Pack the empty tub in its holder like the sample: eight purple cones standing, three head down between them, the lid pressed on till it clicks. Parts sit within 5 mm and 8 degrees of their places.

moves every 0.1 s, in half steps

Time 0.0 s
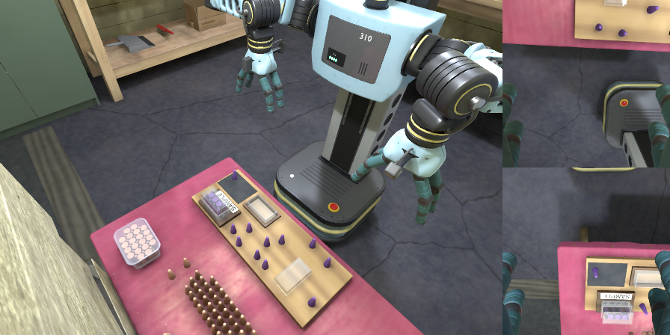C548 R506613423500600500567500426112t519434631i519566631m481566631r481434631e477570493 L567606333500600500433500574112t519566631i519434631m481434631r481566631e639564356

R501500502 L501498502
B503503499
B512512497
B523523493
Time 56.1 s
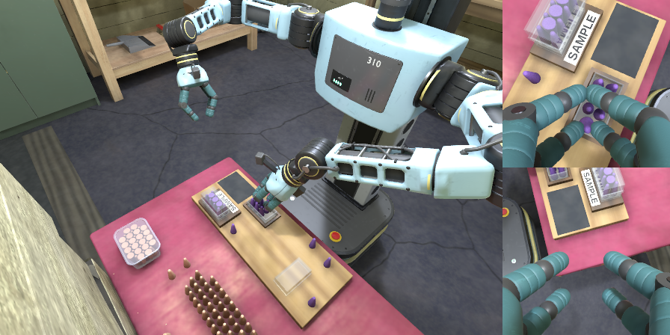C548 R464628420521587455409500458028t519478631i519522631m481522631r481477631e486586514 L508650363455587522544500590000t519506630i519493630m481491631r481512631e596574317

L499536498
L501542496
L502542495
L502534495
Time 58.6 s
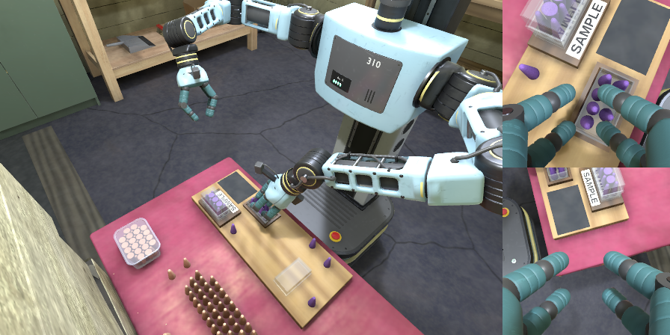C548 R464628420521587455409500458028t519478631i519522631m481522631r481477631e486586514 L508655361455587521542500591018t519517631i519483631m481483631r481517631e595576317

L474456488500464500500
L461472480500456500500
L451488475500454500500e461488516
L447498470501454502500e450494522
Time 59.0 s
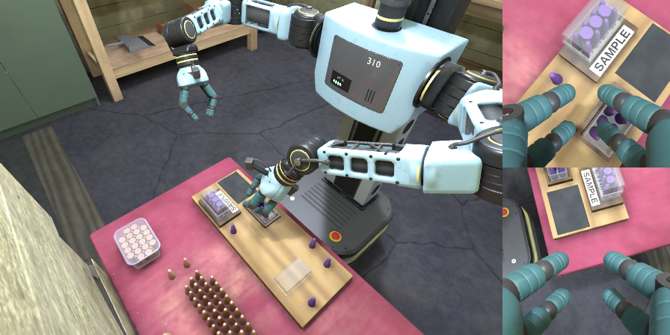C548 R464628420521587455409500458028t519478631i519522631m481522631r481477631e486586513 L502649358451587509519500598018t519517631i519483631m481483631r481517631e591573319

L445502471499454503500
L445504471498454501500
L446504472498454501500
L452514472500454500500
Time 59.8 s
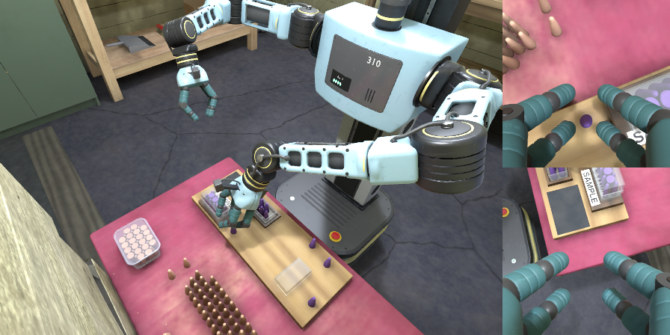C548 R464628420521587455409500458028t519478631i519522631m481522631r481477631e486586514 L486657349453587484469500595018t519517631i519483631m481483631r481517631e575578327

L502538499e494534500
Le497524499
L502508499
L503502501500500500500
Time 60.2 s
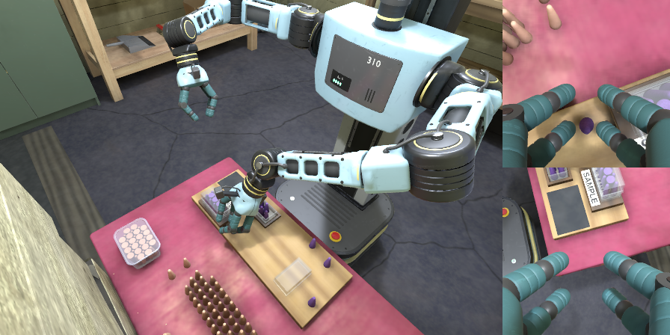C548 R464628420521587455409500458028t519478631i519522631m481522631r481477631e486586514 L485662349453587484468500595018t519517631i519483631m481483631r481517631e574582327

hold
hold
Lt500495500i500506500m500505500r500495500
hold
Lt500495500i500506500m500505500
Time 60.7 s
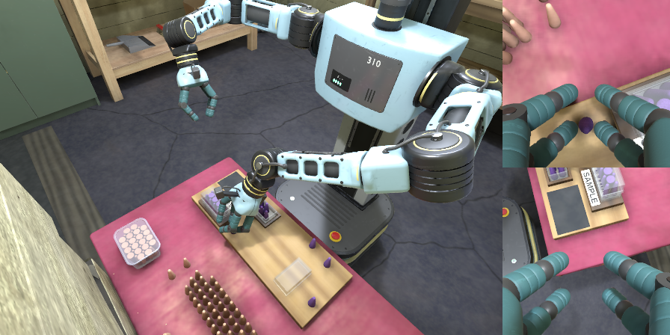C548 R464628420521587455409500458028t519478631i519522631m481522631r481477631e486586514 L486662349453587484468500595011t519514631i519487631m481486631r481514631e574582327

Lt500495500i500506500m500505500r500495500
Lt500495500i500506500m500505500r500495500
Lt500495500i500506500m500505500r500495500
Li500503500m500501500r500499500
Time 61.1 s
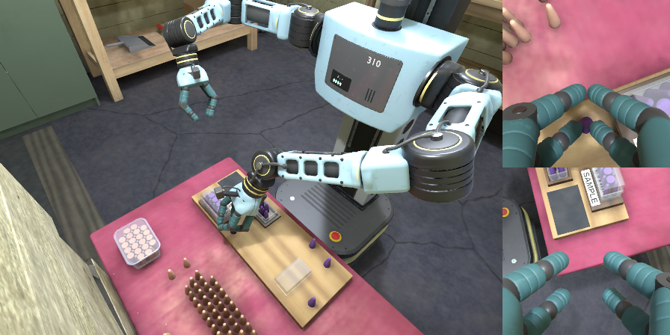C548 R464628420521587455409500458028t519478631i519522631m481522631r481477631e486586514 L486662349453587484468500595000t519508631i519492631m481489631r481511631e574582327

L504498499t500497498i500505497m500506497r500494497
Lt500495497i500509495m500510495r500490495
Li500508496m500509496r500491496
L503496501t500499499i500503498m500505498r500495498
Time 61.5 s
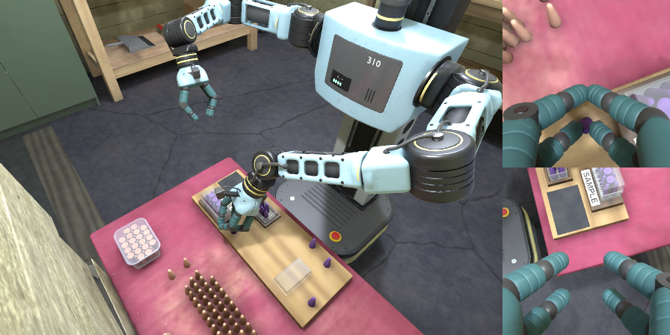C548 R464628420521587455409500458028t519478631i519522631m481522631r481477631e486586514 L486662349453587484468500595000t519507630i519495631m481490631r481510631e575582327

L503482501
L503462501500502500500
L513438506500512500500
L527422516500524500500m500505498
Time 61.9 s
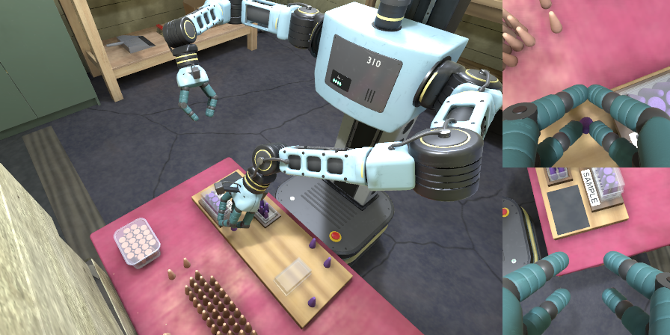C548 R464628420521587455409500458028t519478631i519522631m481522631r481477631e486586514 L486658349453587484469500595000t519507630i519494630m481490631r481510631e576579326

L556440531500534500500e552464473
L582470545500540500500e561474470
L598496555500542500500e567486468
L600504556502540499500e566496470
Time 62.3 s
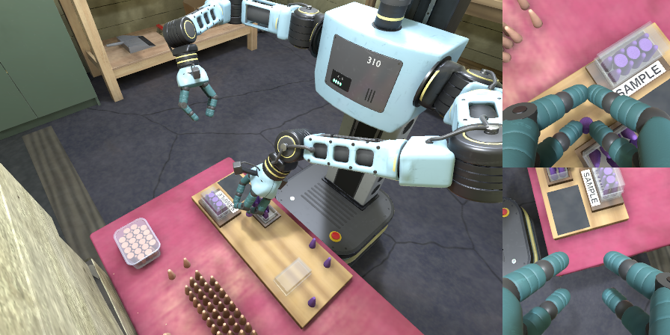C548 R464628420521587455409500458028t519478631i519522631m481522631r481477631e486586514 L498649356450586495492501600000t519507630i519494630m481490631r481510631e587574321

L584506547502532499500e550496480
L561504536502524499500
L534502520499514498500
L516502509
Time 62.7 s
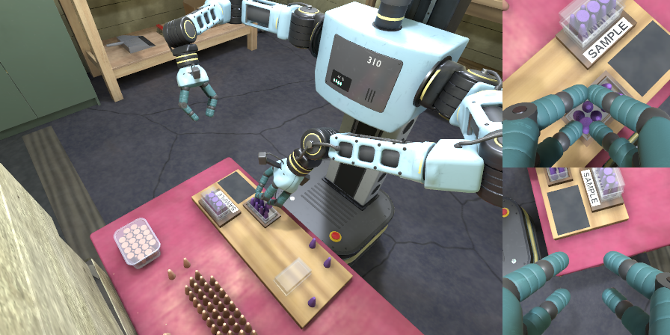C548 R464628420521587455409500458028t519478631i519522631m481522631r481477631e486586514 L510650363450586504508500600000t519507630i519494630m481490631r481510631e594574318

L508500504
hold
hold
L500506500
